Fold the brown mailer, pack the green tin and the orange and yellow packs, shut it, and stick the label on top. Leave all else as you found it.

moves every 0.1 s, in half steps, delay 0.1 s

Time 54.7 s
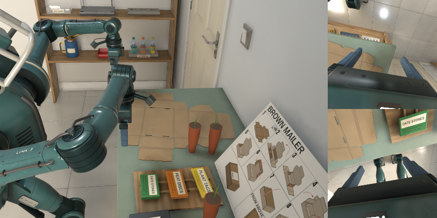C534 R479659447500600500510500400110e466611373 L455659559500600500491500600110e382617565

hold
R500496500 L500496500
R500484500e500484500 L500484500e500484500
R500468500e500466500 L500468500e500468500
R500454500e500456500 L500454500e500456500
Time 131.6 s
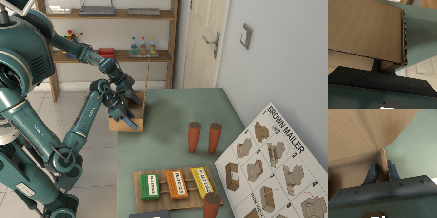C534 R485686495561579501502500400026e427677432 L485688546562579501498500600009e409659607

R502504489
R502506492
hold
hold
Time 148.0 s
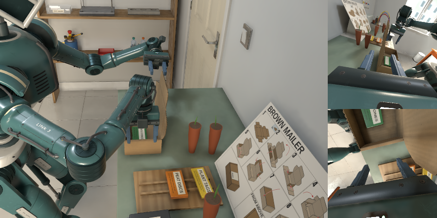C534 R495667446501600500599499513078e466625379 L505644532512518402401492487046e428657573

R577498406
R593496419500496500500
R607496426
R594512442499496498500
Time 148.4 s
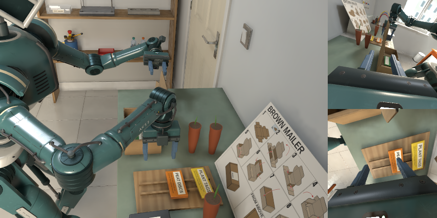C534 R515667425500600501599500515078e462623372 L505644532512518402401492487046e428657573

R561542465
R529548486e508508512
R511528495
hold
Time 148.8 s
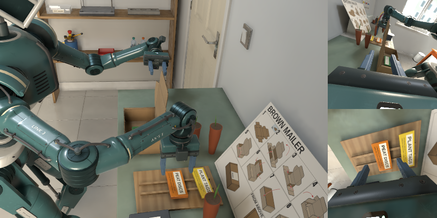C534 R524674420500600500599500517078e463624374 L505644532512518402401492487046e428658573

hold
hold
hold
R500524500
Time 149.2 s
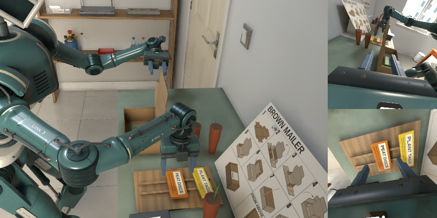C534 R524674420501600500599499517078e463624374 L505644533512518402401492487046e428657573

R499548498
R497556499
R500546500
R500536500
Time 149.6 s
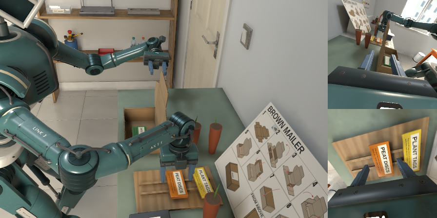C534 R523683420501600500599499517078e462627374 L505644532512518402401492487046e428657573

R500526500
R500512500
hold
hold
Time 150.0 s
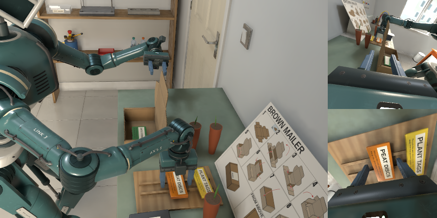C534 R523687420501600500599499517078e462629375 L505644533512518402401492487046e428657573

R500500500500500500460
R500500500500500500460
R500500500500500500460
R500500500500500500460
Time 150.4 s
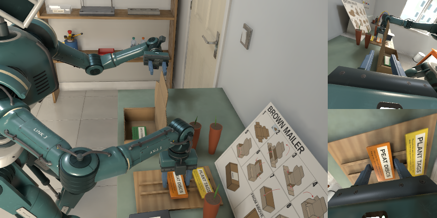C534 R523687420501600500599499517060e462629375 L505644533512518402401492487046e428657573

R500500500500500500460
R500500500500500500490
R500500500500500500490
R500500500500500500490
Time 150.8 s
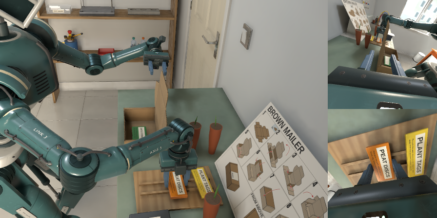C534 R523687420501600500599499517053e462629375 L505644533512518402401492487046e428657573

hold
hold
hold
hold
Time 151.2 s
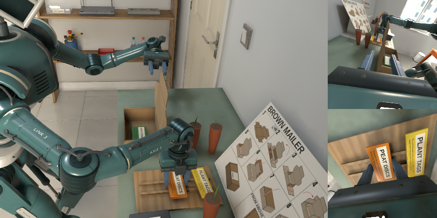C534 R523687420501600500599499517053e462629375 L505644533512518402401492487046e428657573

R500464500
R497430502
R479424512
R459440525499502503500
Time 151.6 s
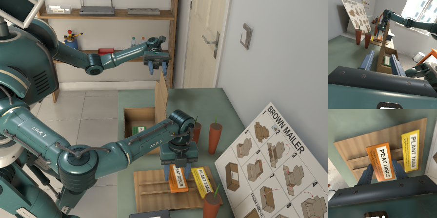C534 R523678420501600500599499517053e462627374 L505644533512518402401492487046e428657573

R434456541
R412470559501502502500e489492483
R405482570500504500500e496498493
R412488580e510502515
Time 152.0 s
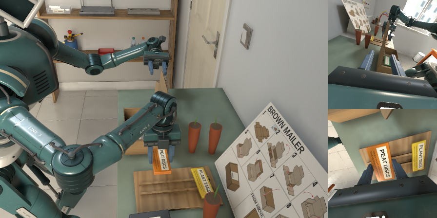C534 R505669432501600500599499514053e461624371 L505644532512518402401492487046e428657573

R429494593501502502500e524506537
R449496601e536506558
R468500610e543508579
R481502616e544506595
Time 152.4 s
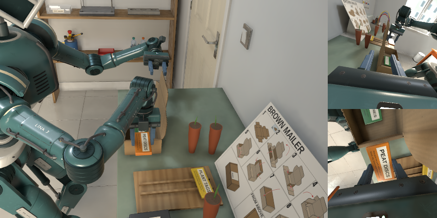C534 R493668449501600500599499514053e465625378 L505644532512518402401492487046e428658573

R486504620e540504603
R489504618
R489502620
R489502610
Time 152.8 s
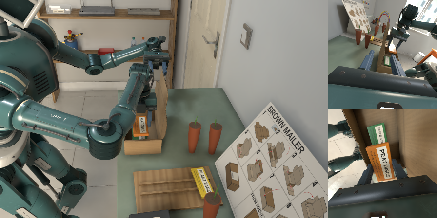C534 R490669475500600500599500514053e473626399 L505644532512518402401492487046e428658573

R492502568
R498500523
R503500501
hold
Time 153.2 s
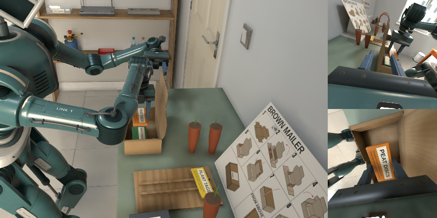C534 R489669487500600500599500513053e475626413 L505644532512518402401492487046e428657573

hold
hold
R499500498
hold
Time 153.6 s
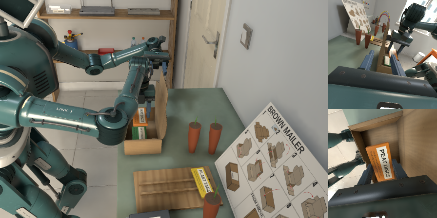C534 R489669487500600500599500514053e475626413 L505644533512518402401492487046e428657573

R500504500
R500528500
R500554500
R499566498
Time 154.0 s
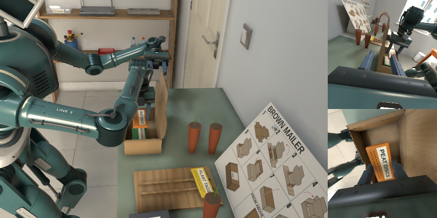C534 R489675487500600500599500514053e474629413 L505644533512518402401492487046e428658573

R499562498
R499548498
R500534500
R500524500
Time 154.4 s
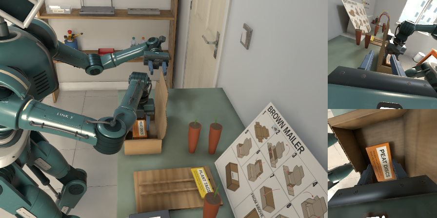C534 R488685487500600500599500513053e473634413 L505644532512518402401492487046e428658573

R500518500
R500510500
hold
hold
